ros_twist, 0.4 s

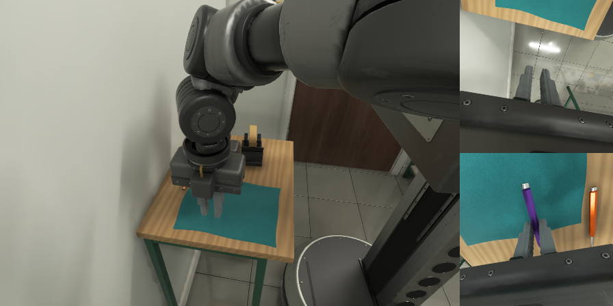R 550 -21 57, 0 -1 -100, 99 -16 0, 11. L 539 217 206, 0 0 -100, -99 15 0, 14. Base. Camera 489 521 589, 4 -77 -63, -100 -5 0

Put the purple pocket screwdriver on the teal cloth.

right_twist: {linear: {x: -0.100, y: 0.157, z: -0.044}, angular: {x: 0.02, y: 0.00, z: 0.00}}
right_gripper: {position: 0.000}
left_twist: {linear: {x: 0.000, y: 0.000, z: 0.000}, angular: {x: 0.00, y: 0.00, z: 0.00}}
left_gripper: {position: 0.014}
cmd_vel: {linear: {x: 0.000, y: 0.000}, angular: {z: 0.000}}
